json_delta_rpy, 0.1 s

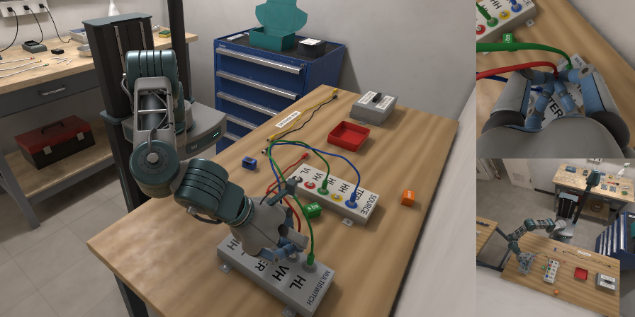R 660 -218 76, 40 53 -75, 25 -85 -47, 1, tips 0 -14 153, 19 0 156, 0 6 156, -10 0 157. Base. Camera 816 -606 583, -49 65 -58, 79 62 2

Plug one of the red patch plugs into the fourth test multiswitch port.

{}
